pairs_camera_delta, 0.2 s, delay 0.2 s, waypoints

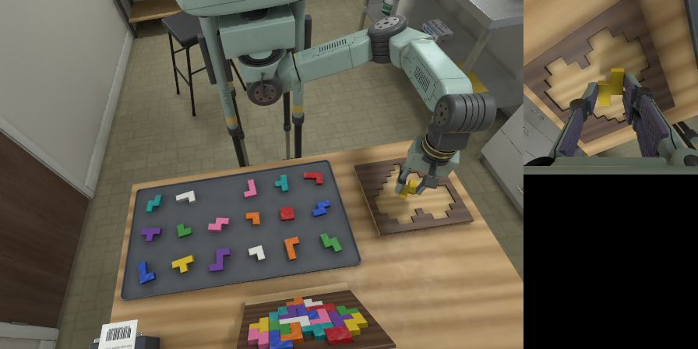R 372 27 686, 8 55 83, -92 -28 27, 35. Base. Camera 704, -10 -55 -83

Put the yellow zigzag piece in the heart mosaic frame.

position x=+98 y=+11 z=-1 rotation rx=-2.4 ry=-13.6 rz=-22.9 grip=-8 | base forward=-1 left=+0 turn_left=+0.0
